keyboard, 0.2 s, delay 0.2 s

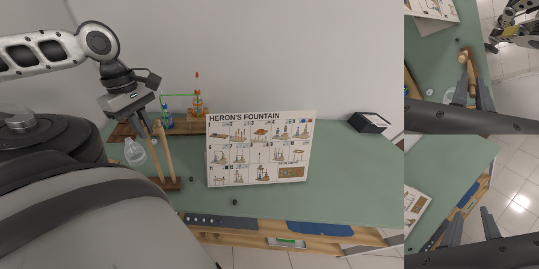R 501 189 -33, 40 82 41, 71 0 -71, 31. L -155 264 291, 15 98 -9, -49 0 -87, 14. Base. Head 45 43. Camera 571, 0 69 73, 100 0 0

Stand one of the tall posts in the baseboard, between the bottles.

L> d2 r24 w6 i6 q3 x14
